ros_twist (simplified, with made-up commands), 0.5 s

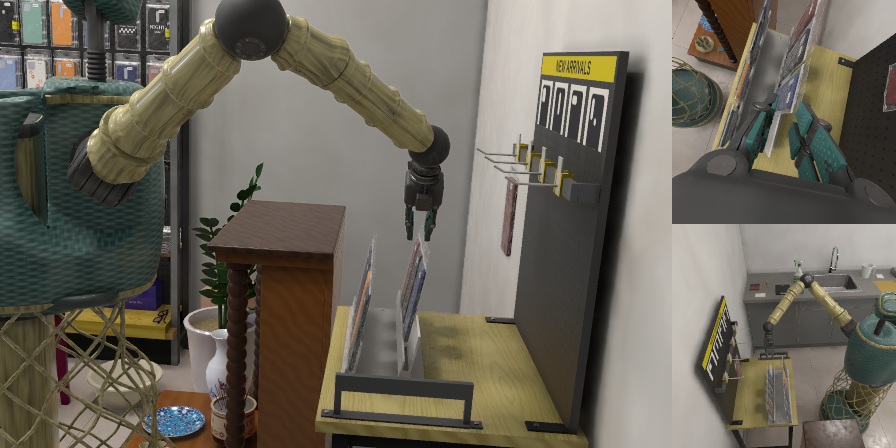R 742 -310 344, 18 47 -86, 94 -35 0, 26. Base. Camera 96 -1779 717, 28 93 -23, 96 -28 5

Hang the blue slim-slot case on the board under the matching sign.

twist: {linear: {x: -0.003, y: 0.003, z: -0.006}, angular: {x: 0.00, y: 0.00, z: 0.00}}
gripper: {position: 0.026}
cmd_vel: {linear: {x: 0.000, y: 0.000}, angular: {z: 0.000}}
